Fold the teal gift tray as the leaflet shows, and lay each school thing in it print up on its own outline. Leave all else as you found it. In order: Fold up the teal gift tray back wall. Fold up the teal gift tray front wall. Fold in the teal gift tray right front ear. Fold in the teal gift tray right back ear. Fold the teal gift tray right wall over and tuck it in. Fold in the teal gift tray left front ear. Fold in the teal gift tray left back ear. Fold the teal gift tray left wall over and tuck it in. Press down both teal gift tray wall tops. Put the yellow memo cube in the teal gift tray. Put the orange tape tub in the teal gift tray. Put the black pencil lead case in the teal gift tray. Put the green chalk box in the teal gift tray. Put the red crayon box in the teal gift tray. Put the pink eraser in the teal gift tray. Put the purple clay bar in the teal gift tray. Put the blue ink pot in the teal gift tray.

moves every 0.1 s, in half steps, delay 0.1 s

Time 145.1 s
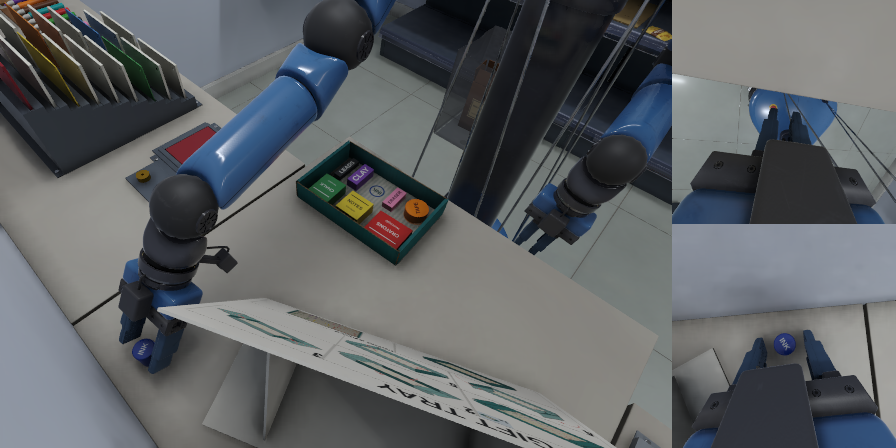C553 R438638301465583455421500561054e502571392 L596657362479598496426487566019e663593423

hold
R500500500
hold
hold
hold
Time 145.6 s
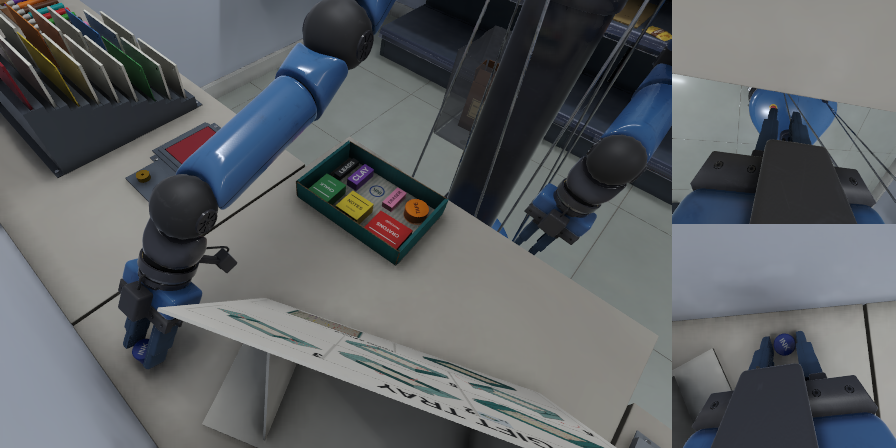C553 R438639301465583455421500561029e502571392 L596657362479598496426487566019e663593423

hold
hold
R500486502500500500497
R500472502500500500497
R500460500500500500497
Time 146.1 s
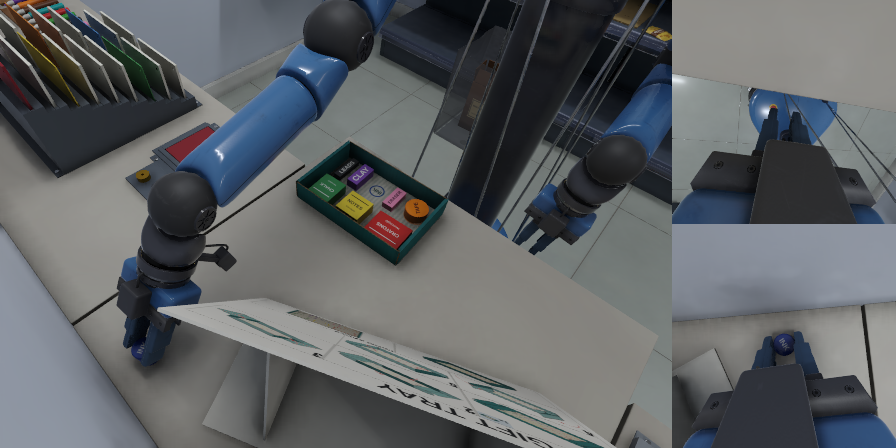C553 R438636301465583455421500561029e503572393 L596657362479598496426487566019e663593423

R506454503500500500497
R523462522500500500497
R543472540500500500497
R560482559
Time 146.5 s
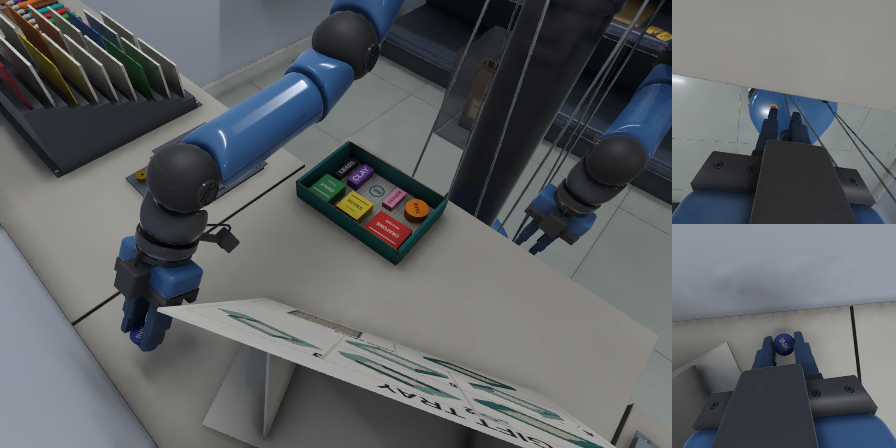C553 R443627306465583455421500561029e508581399 L596657362479598496426487566019e663593423

R571488571502502502500
R576496576
R576498574
R576502574
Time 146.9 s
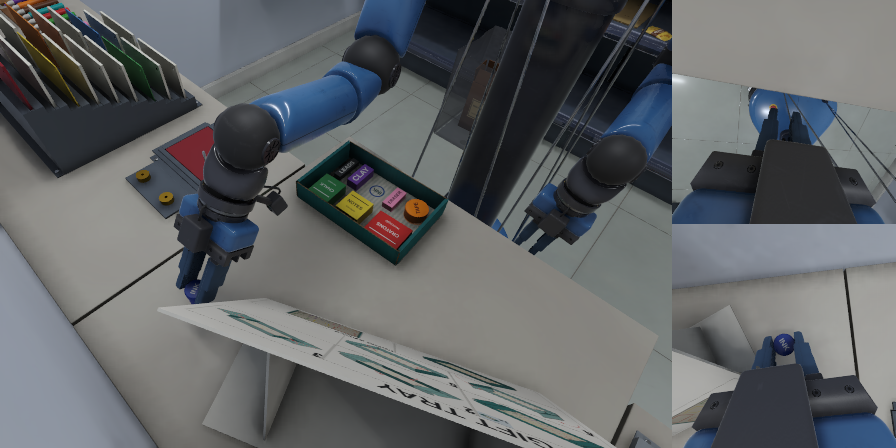C553 R457625320464582456421499562029e517593410 L596657362479598496426487566019e663593423

R577502572
R576502574502502500500
R576502574
R576502574
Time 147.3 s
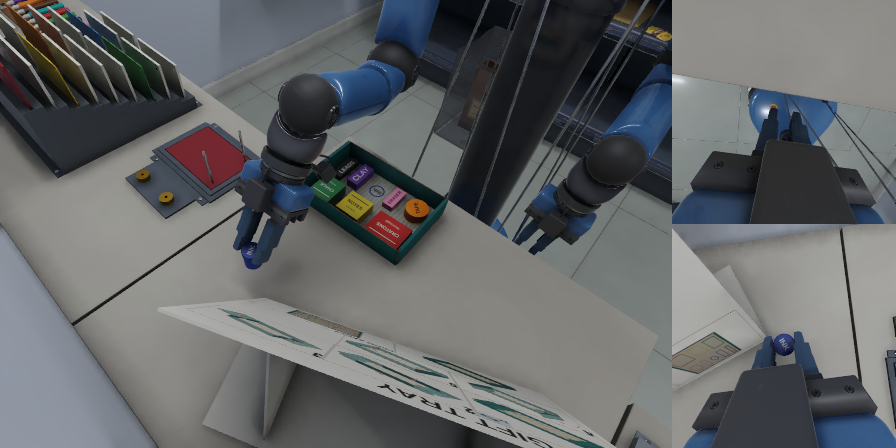C553 R476625338463583457422498563029e532605430 L596657362479598496426487566019e663593423

R576502574
R576502574502502502500
R576502574
R576502574
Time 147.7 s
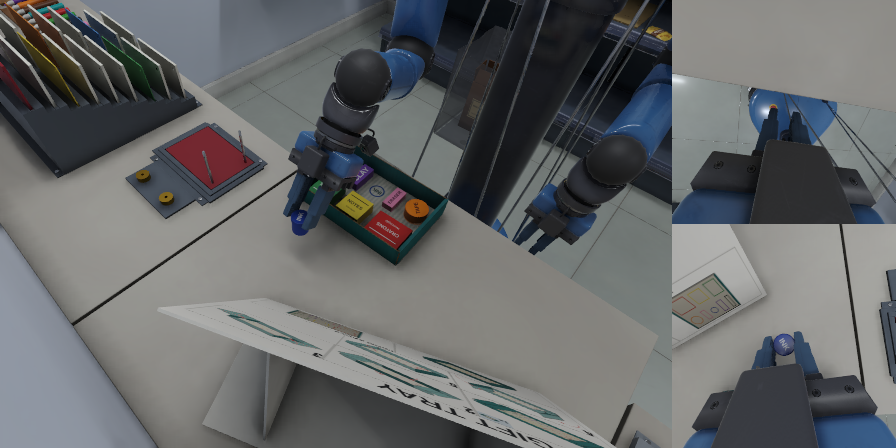C553 R493625355462582458423497563029e542608448 L596657362479598496426487566019e663593423

R577502572
R577502572502502500500
R574502573
R576502574
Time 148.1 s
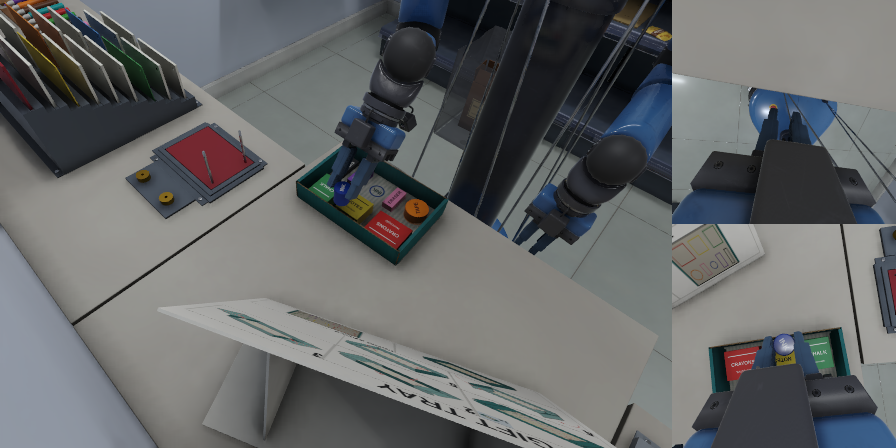C553 R508625369461582459423496564029e546607463 L596657362479598496426487566019e663593423

R575502571
R561502557502500500500
R541502540
R521502519
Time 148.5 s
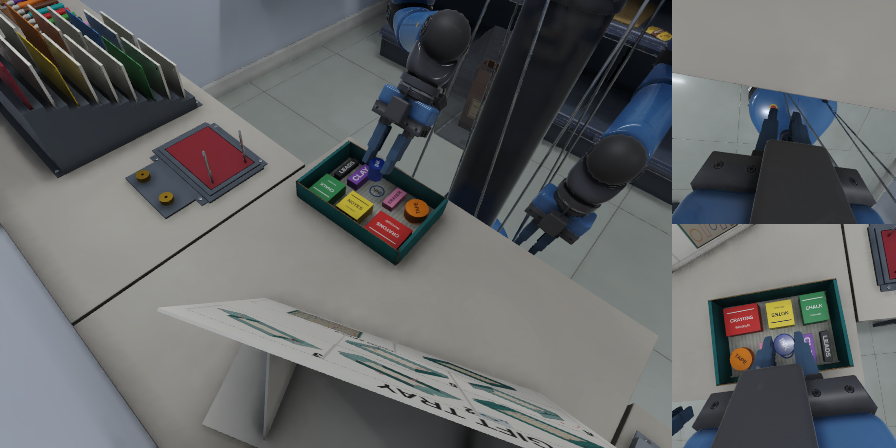C553 R523625384461583459423495564029e542603483 L596657362479598496426487566019e663593423

R507502505500500500500
hold
R500500500
R500502500
R500522500
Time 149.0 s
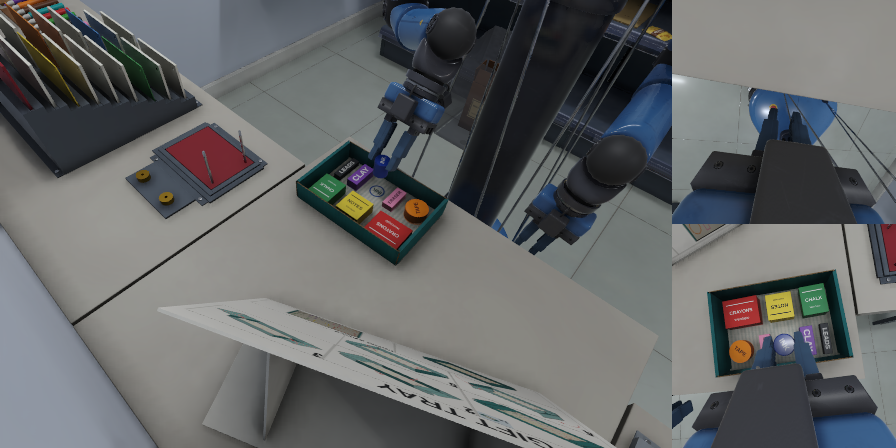C553 R524626385461583459423495564029e541602484 L596657362479598496426487566019e663593423

R500544500
R500548500
R500540500
R502528500
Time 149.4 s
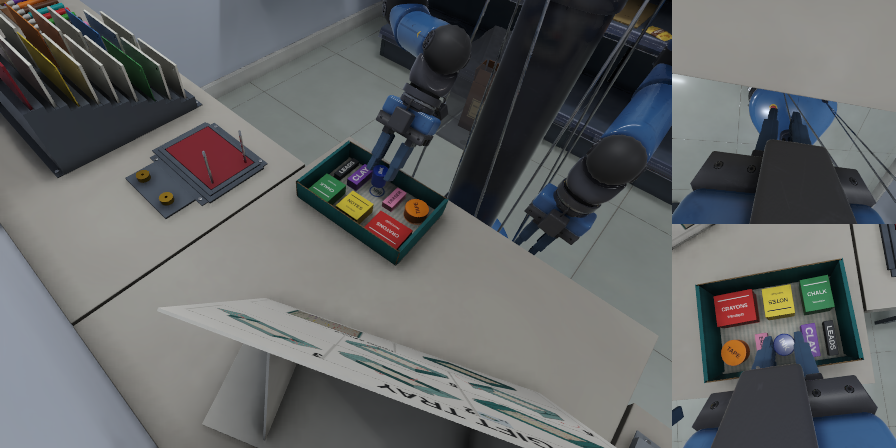C553 R524635384461583459423495564029e541601487 L596657362479598496426487566019e663593423

R502518500500500500506
R500510500
hold
hold
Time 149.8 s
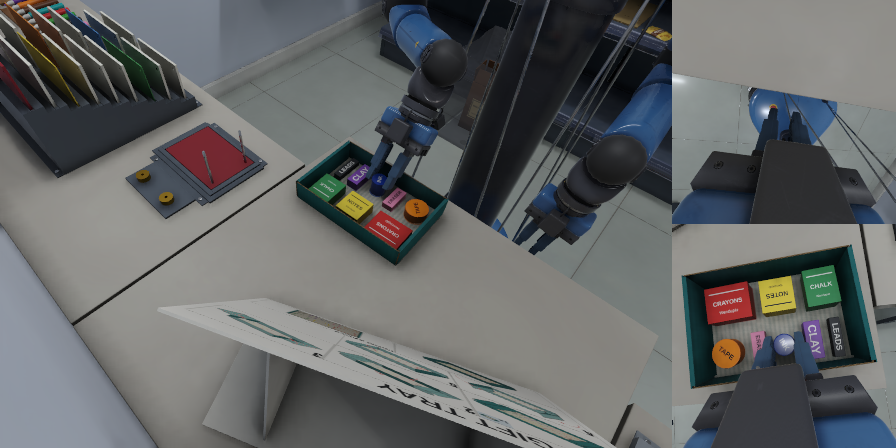C553 R524638384461583459423495564035e541601487 L596657362479598496426487566019e663593423

hold
hold
R500476500
R496454501498500502531
R473458502491500507500
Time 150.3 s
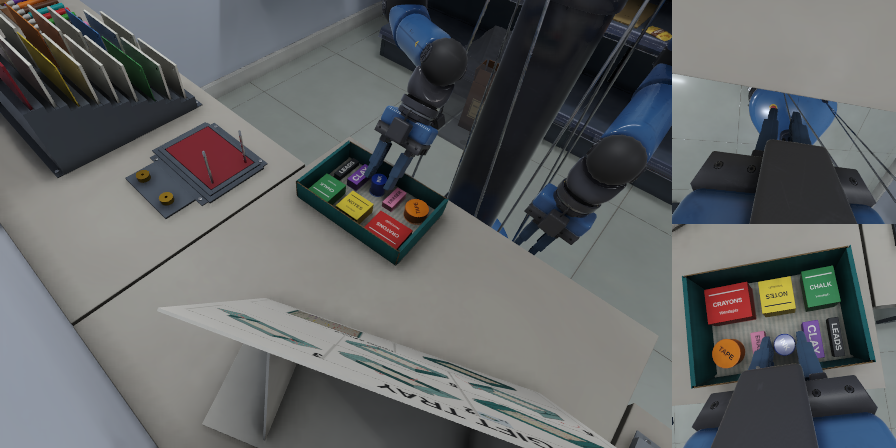C553 R524635384461582459423495564035e541601487 L596657362479598496426487566019e663593423

R445472502484500514500
R426472506480500515500
R418464508479502517500
R418454506479502517500
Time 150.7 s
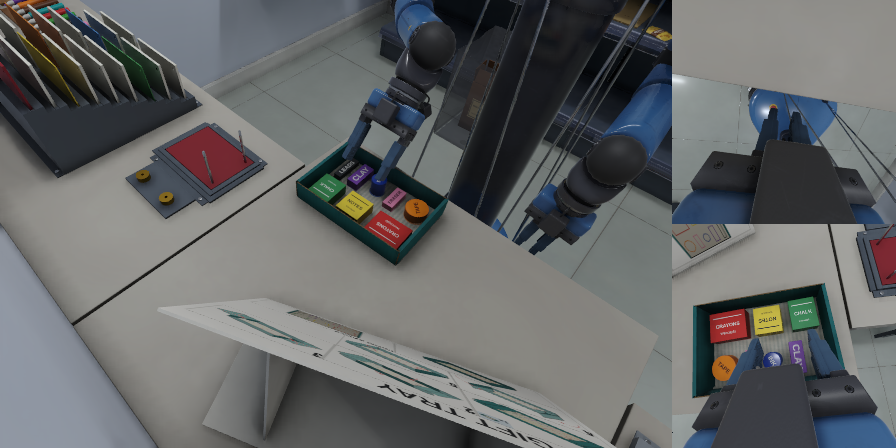C553 R511627385454573450424496565066e551598493 L596657362479598496426487566019e663593423

R421446505479500517500
R424440505479500517500
R430438506479500517500
R443448504479500517500
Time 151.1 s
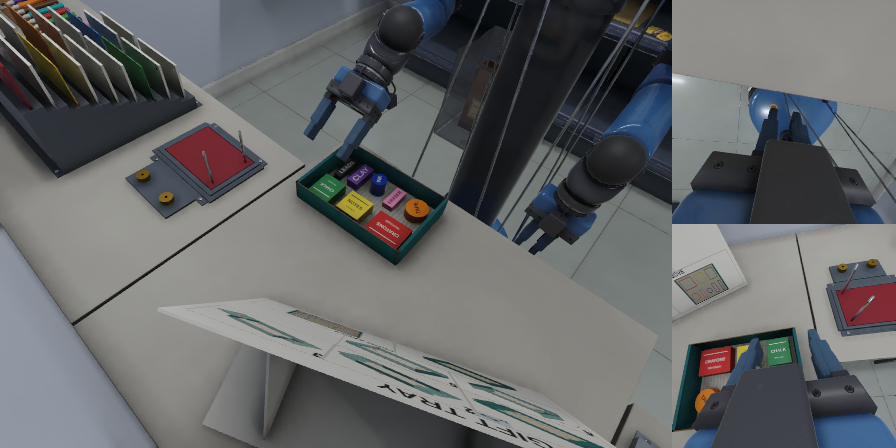C553 R494615387445558439424497565066e567597489 L596657362479598496426487566019e663593423

R459460502480500515500
R479478503489500508500
hold
hold
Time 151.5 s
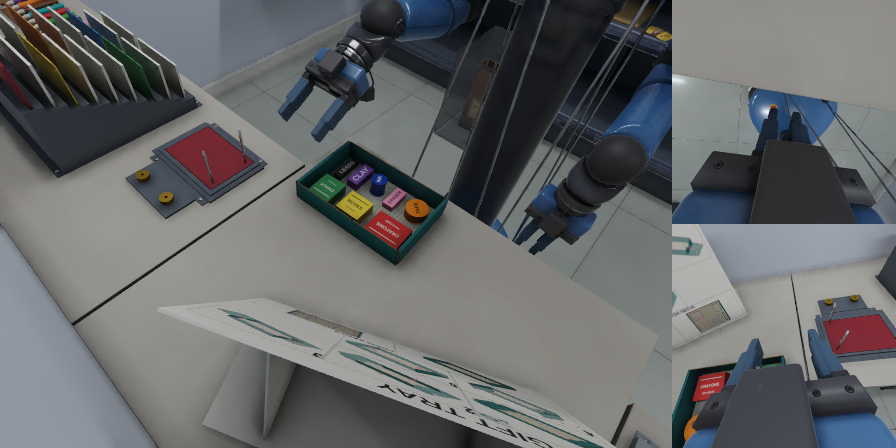C553 R487608387441546434425498566066e572597486 L596657362479598496426487566019e663593423

hold
hold
hold
hold
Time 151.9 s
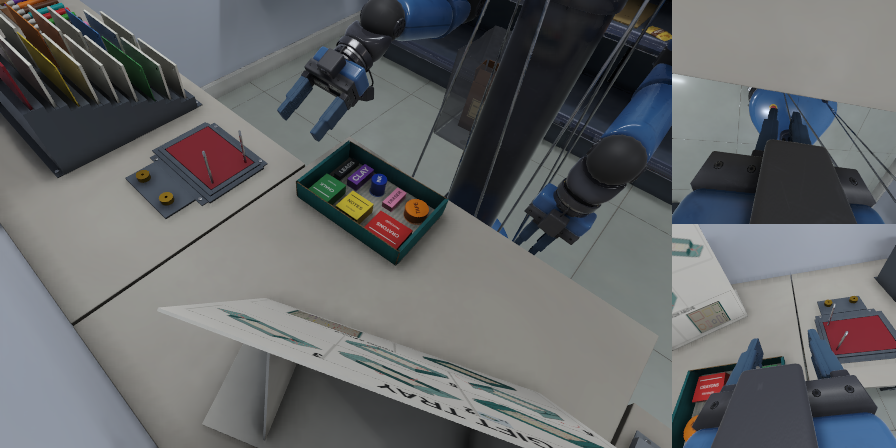C553 R487608387441546434425498566066e572597486 L596657362479598496426487566019e663593423

hold
hold
hold
hold
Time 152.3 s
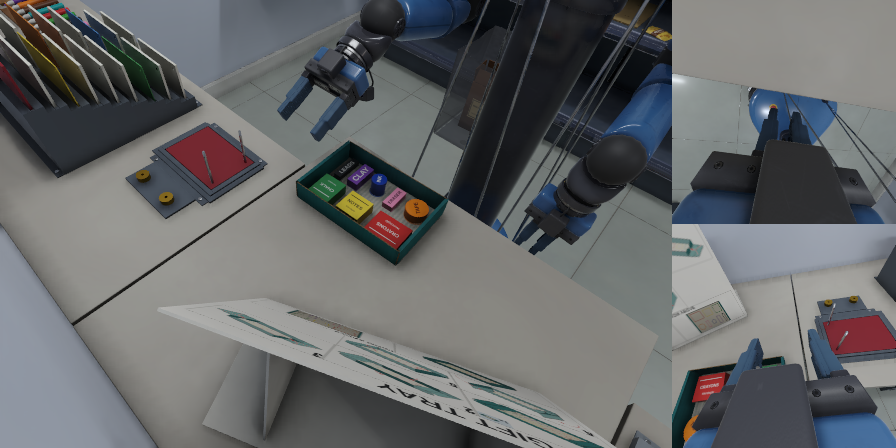C553 R487608387441546434425498566066e572597486 L596657362479598496426487566019e663593423

done
